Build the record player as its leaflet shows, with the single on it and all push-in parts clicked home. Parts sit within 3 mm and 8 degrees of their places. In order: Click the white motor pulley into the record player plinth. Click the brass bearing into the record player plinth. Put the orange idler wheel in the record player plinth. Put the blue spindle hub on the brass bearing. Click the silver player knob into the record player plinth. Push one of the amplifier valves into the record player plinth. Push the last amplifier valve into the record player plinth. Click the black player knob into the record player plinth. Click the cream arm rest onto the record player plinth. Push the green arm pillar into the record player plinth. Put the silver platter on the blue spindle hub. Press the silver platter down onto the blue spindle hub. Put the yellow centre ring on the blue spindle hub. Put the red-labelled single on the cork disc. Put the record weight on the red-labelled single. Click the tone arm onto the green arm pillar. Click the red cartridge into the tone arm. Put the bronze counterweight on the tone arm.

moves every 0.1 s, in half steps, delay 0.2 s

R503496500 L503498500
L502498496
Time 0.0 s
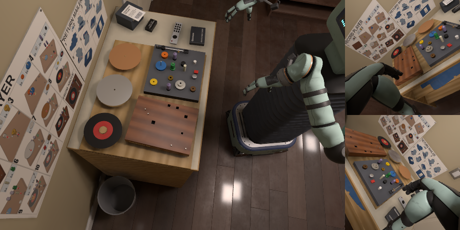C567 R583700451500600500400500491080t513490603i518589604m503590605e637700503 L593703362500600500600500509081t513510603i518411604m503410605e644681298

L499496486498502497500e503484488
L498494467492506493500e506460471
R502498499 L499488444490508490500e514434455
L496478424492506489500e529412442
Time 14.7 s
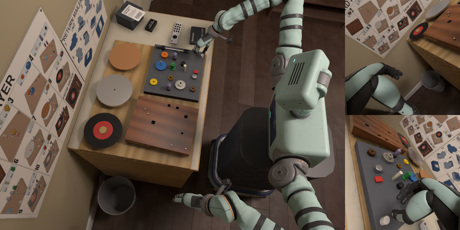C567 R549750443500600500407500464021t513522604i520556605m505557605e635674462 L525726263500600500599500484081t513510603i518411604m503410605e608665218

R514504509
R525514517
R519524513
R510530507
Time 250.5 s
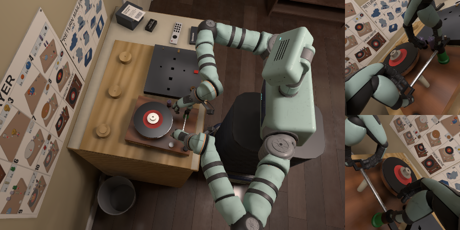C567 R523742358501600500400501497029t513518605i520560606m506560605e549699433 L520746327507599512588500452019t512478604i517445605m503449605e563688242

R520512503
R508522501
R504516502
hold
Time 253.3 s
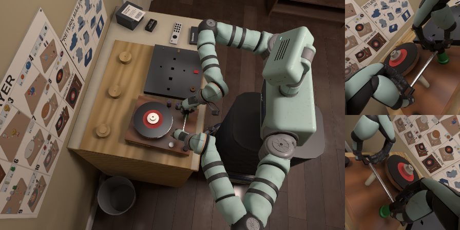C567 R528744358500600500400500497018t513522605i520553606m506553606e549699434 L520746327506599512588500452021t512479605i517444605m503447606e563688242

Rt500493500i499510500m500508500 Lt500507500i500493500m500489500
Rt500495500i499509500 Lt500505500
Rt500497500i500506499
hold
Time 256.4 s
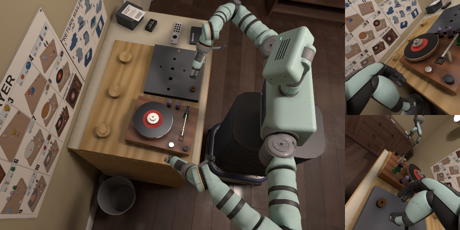C567 R540737406500600499451499413034t513516605i520563605m506562605e588717485 L515733296506599513588500452038t512486604i518436605m503435605e589684232

R514504549500470500500e523512508 L498496467
R512520541502474499500 L498496474
R510544527502482499500 L497496482
R506554515502490499500 L498496491
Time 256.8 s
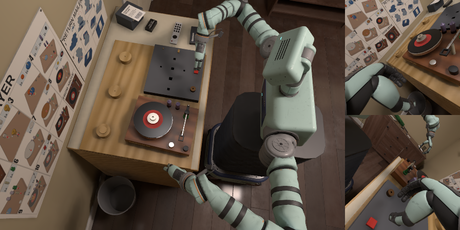C567 R542738418499600499475499403034t513516605i520563605m506562605e596718488 L514733288507599513588500452038t512486604i518436605m503435605e593684231

R502548506
R501532502
R503512500
hold
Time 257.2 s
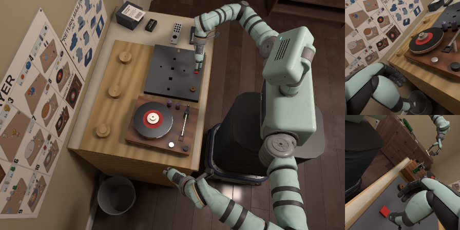C567 R543749422500600499484499401034t513516605i520563605m506562605e600724488 L513733286507599512588500452038t512486604i518436605m503435605e594684231

hold
hold
hold
R502520499501500502500
R502542499
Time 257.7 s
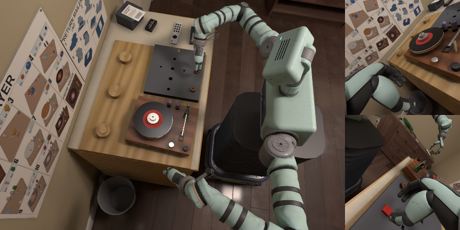C567 R543750422500600500484500401034t513516605i520563605m506562605e600725488 L514733286506599512588500452038t512486604i518436605m503435605e594684231

R502544499
R502536499
R502520499
hold
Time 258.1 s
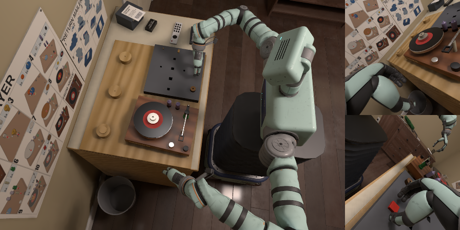C567 R543759422500600500484500401034t513516605i520563605m506562605e601730488 L513733286506599512588500452038t512486604i518436605m503435605e594684231

R503498500
hold
Rt500503500i500498500m500497500
Rt500506500i500495500m500495500
Rm500495500
Rt500505500i500495500m500494500
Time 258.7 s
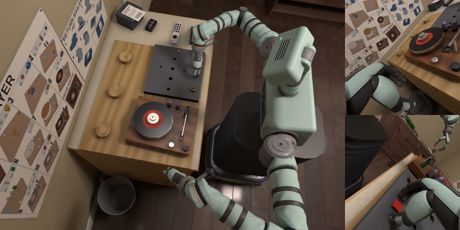C567 R543761422500600500484500401033t513516605i520563605m506562605e602732487 L514733286506599512588500452038t512486604i518436605m503435605e594684231

Rt500504500i500495500m500494500
Rt500504500i500495500m500494500
Rt500504500i500495500m500494500
Rt500504500i500495500m500494500
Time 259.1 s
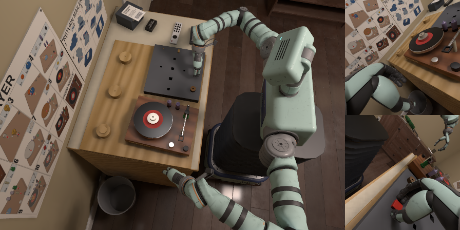C567 R543761422500600500484500401021t513523605i520557605m506555606e602732487 L513733286506599512588500452038t512486604i518436605m503435605e594684231

Rt500499500i500495500m500499499
Rt500503499i499499500m499498499
Rt500509498i499499499m499496498
Rt501513497i499498499m499495498
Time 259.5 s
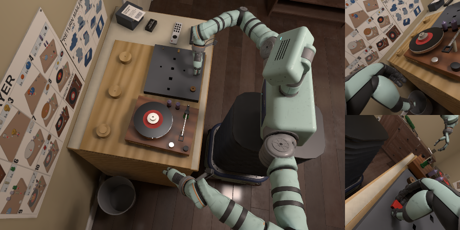C567 R543761422500600500484500401015t513524605i521552606m506551606e602732487 L514733285506599512588500452038t512486604i518436605m503435605e594684231

R503496500t501511497i499497499m500495498
R502484499t501511497i499495499m500494498
R502470499
R503458500t500510497
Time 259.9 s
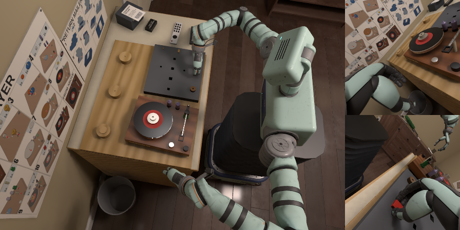C567 R543761422500600500484500401014t513526605i520553605m505551606e602731487 L513733286506599512588500452038t512486604i518436605m503435605e594684231

R503446500
R501430502
R500418500500502500500e481460501
R500420490500506500500
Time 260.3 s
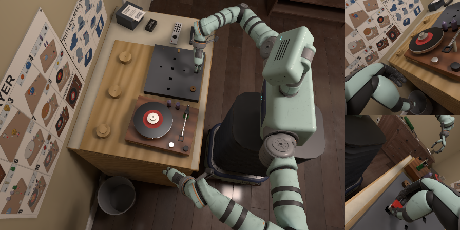C567 R543752422500600500484500401013t513526605i520552606m505551606e600726488 L513733286506599512588500452038t512486604i518436605m503435605e594684231

R497432480500510500500
R492456466500516500500
R490480453498524501500
R488492439498530501500
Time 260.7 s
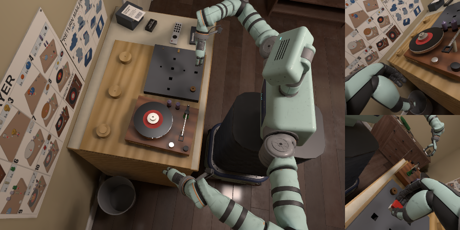C567 R543736419500600501480501402013t513525605i520552606m505551606e596717488 L513733286506599512588500452038t512486604i518436605m503435605e594684231

R485496432498534501500
R485498429498536501500
R484498427498536501500
R484498427498536501500
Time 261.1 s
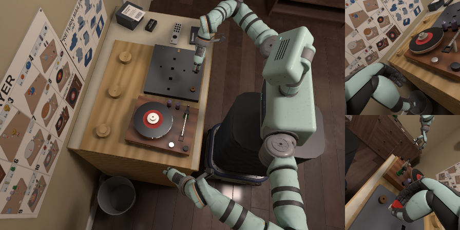C567 R540733407500600501459501409013t513525605i520552606m505551606e587714484 L513733286506599512588500452038t512486604i518436605m503435605e594684231

R486498426498536501500e435492451
R486496426498536501500e433488442
R484498427498536501500e437482437
R485498429498536501500e440476432
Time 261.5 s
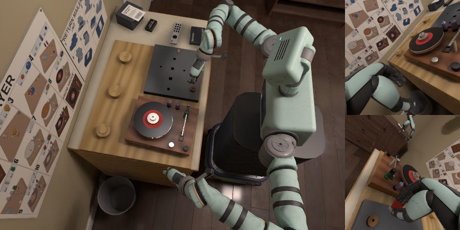C567 R536734391500600501436500424013t513525605i520552606m505551606e573711475 L513733285506599512588500452038t512486604i518436605m503435605e594684231

R485498429501536502500e443472425
R484498427501536502500 L503496500
R484496427498536501500
R485498429498536501500
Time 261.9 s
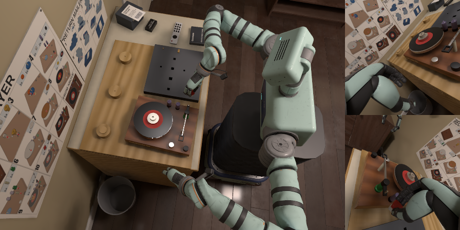C567 R532734375500600501417501444013t513525605i520552606m505551606e560705460 L513733285506599512588500452038t512486604i518436605m503435605e594684231

R484498430498536501500
R485498429498536501500
R485498429498536501500
R485496429500536503500
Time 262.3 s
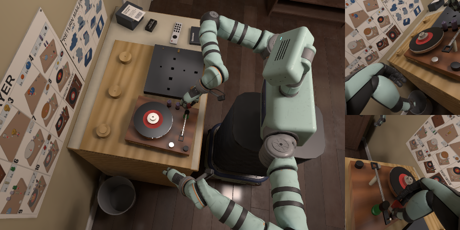C567 R528734358500600501405501469013t513525605i520552606m505551606e551696440 L513733285506599512588500452038t512486604i518436605m503435605e594684231

R485496429501536502500e495476399
R486496431500536500500
R486498433498534501500
R487500442498530501500
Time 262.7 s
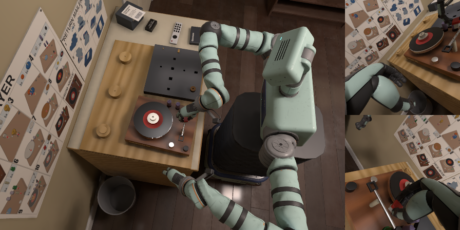C567 R524733342500600501400500496013t513525605i520552606m505551606e549688418 L514733285506599512588500452038t512486604i518436605m503435605e594684231

R492504456498524501500
R496516471498514501500t499510497i500495498
R499524486498508501500
R501516494
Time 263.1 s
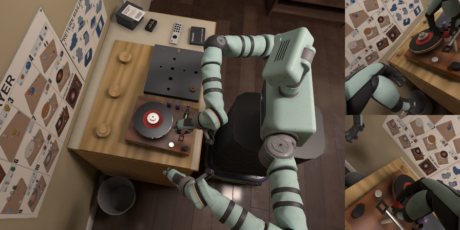C567 R521734329500600501402500519013t513525605i520552606m505551606e552685400 L513733285506599512588500452038t512486604i518436605m503435605e594684231

R501504502
hold
hold
R503498500503500500500
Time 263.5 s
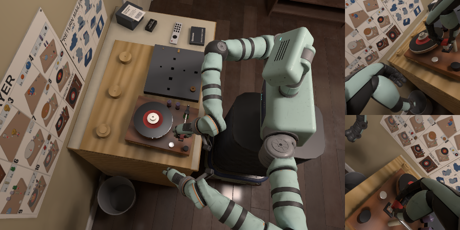C567 R521738327500600500403500523013t512525604i520551605m505551606e553687396 L513733285506599512588500452038t512486604i518436605m503435605e594684231

R502500499504500499500
R502506499
R501510502t502510498
hold
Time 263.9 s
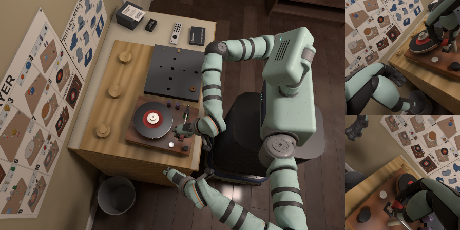C567 R521738327500600502403500523013t512525604i520551605m505551606e553687395 L514733285506599512588500452038t512486604i518436605m503435605e594684231

hold
hold
hold
R503502500
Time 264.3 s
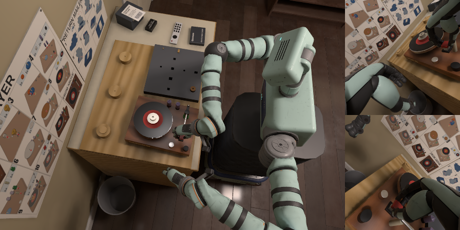C567 R520740327500600502403500523014t512525605i520551605m505551606e553688395 L513733285506599512588500452038t512486604i518436605m503435605e594684231

R504506502
hold
hold
hold
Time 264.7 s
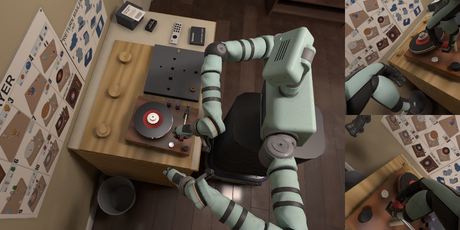C567 R521741327500600502403500523013t512525605i520551605m505551606e553688395 L514733285506599512588500452038t512486604i518436605m503435605e594684231

Rt501505499i500498500m500497499
Rt500501500i500500501m500499500
Rt500499500i500501500m500501500
Rt500498500i500502500m500502500
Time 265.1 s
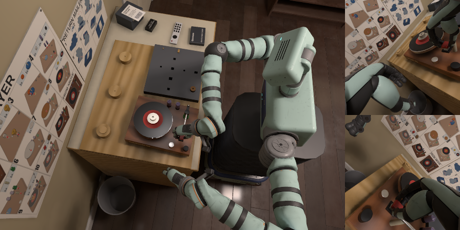C567 R521741327500600502403500523014t512525605i520551605m505551606e552688395 L514733285506599512588500452038t512486604i518436605m503435605e594684231

Rt500498500i500502499m500503500
Rt500497500i500503500m500503500
Rt500495500i500506500m500507500
Rt500496499
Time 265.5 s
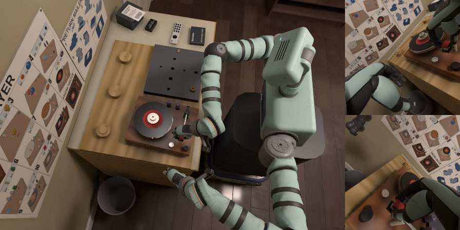C567 R521741327500600502403500523018t512522605i520553605m505553606e552689395 L513733285507599512588500452038t512486604i518436605m503435605e594684231

Rt500498499
hold
hold
hold
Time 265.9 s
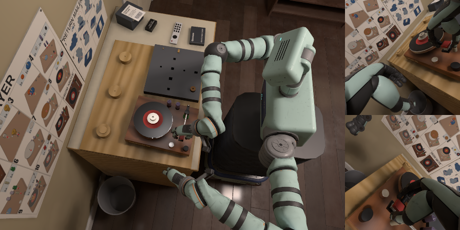C567 R521741327500600502403500523028t512519604i521559605m506560606e552689395 L513733285506599512588500452038t512486604i518436605m503435605e594684231

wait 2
R501490502
R500480503
R494478505
R483484507498500501500
R480494510496500501500
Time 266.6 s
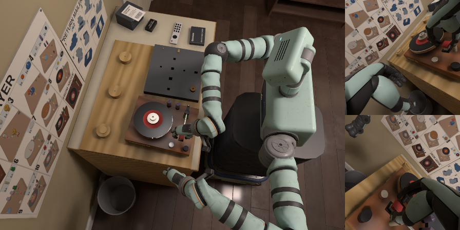C567 R520739327500600502403500522028t512519604i521559605m506560606e553688395 L513733285506599512588500452038t512486604i518436605m503435605e594684231

R484504509
R492510506
R497516502t500501500
R501522502t500503500
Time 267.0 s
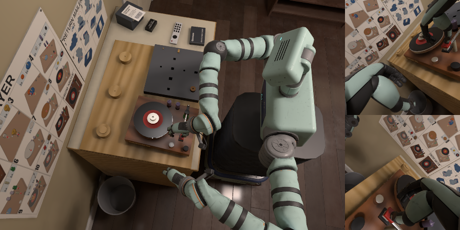C567 R516738328500600500403500523029t512518604i521559605m506560606e552689397 L513733285506599512588500452038t512486604i518436605m503435605e594684231

R500526503t501505500
R500532503t501505500
R500536503
R498538501t501505501e495530496
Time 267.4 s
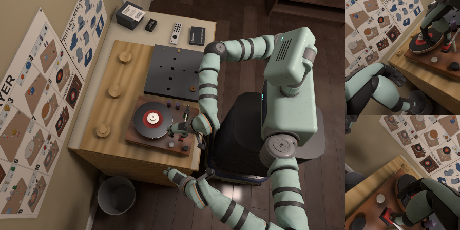C567 R516740328501600500403501523030t512517604i521559605m506560606e552690397 L514733285506599512588500452038t512486604i518436605m503435605e594684231

hold
R497536502t500505501
R496500501500500500500t500503501i499502500m500501499 L496500501
Rt500501501
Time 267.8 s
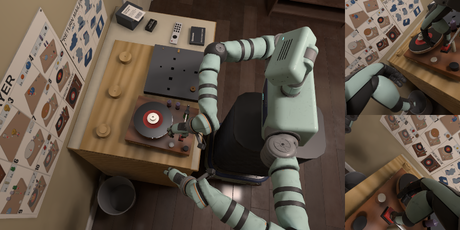C567 R516741328502600499403502522028t513518604i521559605m506560606e551692397 L514733285506599512588500452038t512486604i518436605m503435605e593685231

Rt500499501m500501500
Rt500498500
Rt500498500
Rt500497499
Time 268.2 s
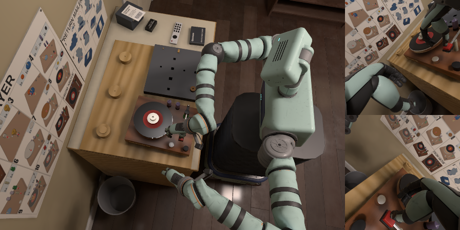C567 R515741328503600498403503523028t513520605i520561605m506561605e551692398 L513734285507599512588500452038t512486604i518436605m503435605e594685231

R501500502
R501506502501500502500
R504508502
R505514504502500503500
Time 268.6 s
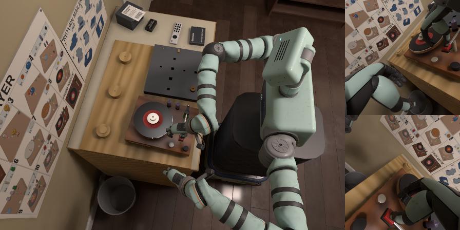C567 R516741328502600499403502522030t513518604i520561605m506561606e551692398 L514733285506599512588500452038t512486604i518436605m503435605e594685231

R505520504
R502524503502500503500t499499501
R502528503
Rt498497502
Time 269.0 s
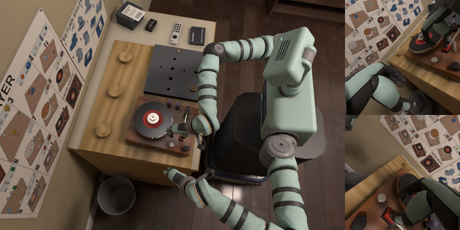C567 R516742328500600499403501522029t514520603i520561605m506561606e551692397 L514733285506599512588500452038t512486604i518436605m503435605e594684231

R500528503t497496503
R498528504502500503500t496494503
hold
Rt496493502
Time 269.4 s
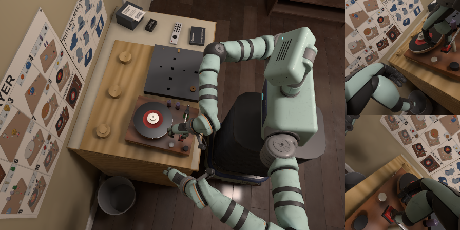C567 R517742328500600499403501522027t515521603i520561605m506561606e551692397 L514733285506599512588500452038t512486604i518436605m503435605e593685231

Rt495493502
hold
Rt495492501
R501528502t494492501
R501514502 L498498501
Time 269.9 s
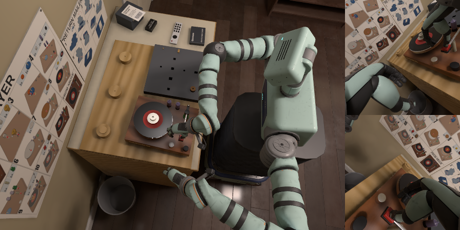C567 R516741328500600499403501523028t514520605i520561605m506561606e551692398 L514733285506599512588500452038t512486604i518436605m503435605e593685231

R502500503t494492501
R508494501
R520490500t494493500
R530492498
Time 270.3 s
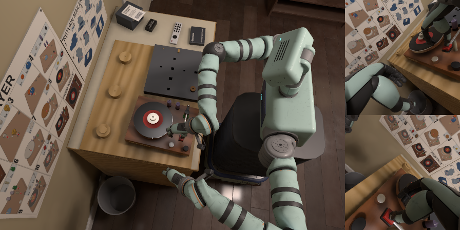C567 R516741328500600500403500523032t513517606i520561605m506561606e551691398 L513734285507599512588500452038t512486604i518436605m503435605e594685231

R529498496t502502499
R518510497t504505499
R507518500t504506499
R504514502
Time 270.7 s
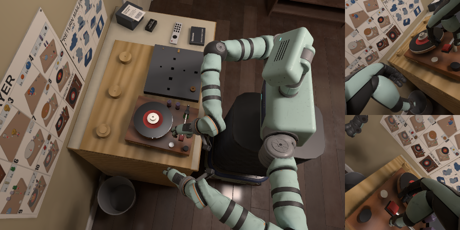C567 R521741327499600500403499522035t509513605i520561605m506561606e552689397 L514733285506599512588500452038t512486604i518436605m503435605e594685231

hold
hold
Rm500499500
Rt501505500i500495500m500494500
